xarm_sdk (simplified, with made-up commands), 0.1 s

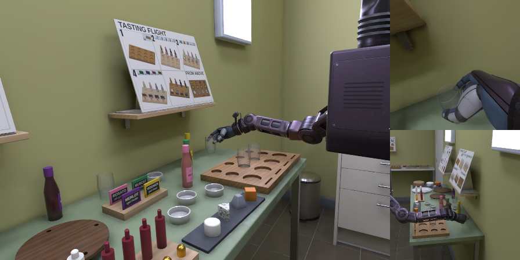R 695 -162 922, 26 81 -53, 95 -31 0, 28, tips 12 11 105, 13 66 105, 5 37 54, -8 33 49, -18 34 44. Base. Camera -90 658 1178, 73 -67 -18, -68 -73 -4
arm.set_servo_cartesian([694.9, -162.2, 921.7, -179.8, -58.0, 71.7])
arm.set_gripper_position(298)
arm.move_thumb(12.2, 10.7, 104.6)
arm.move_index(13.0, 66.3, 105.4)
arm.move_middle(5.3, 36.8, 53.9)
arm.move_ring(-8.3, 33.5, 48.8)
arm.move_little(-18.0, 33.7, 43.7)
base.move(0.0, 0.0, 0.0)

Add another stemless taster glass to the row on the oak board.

arm.set_servo_cartesian([652.8, -184.2, 937.4, -179.9, -58.2, 71.8])
arm.set_gripper_position(143)
arm.move_thumb(13.9, 32.5, 100.6)
arm.move_index(15.2, 44.0, 100.4)
arm.move_middle(5.3, 37.7, 53.2)
arm.move_ring(-8.3, 34.5, 48.0)
arm.move_little(-17.9, 34.1, 43.2)
base.move(-0.1, -0.1, 0.0)
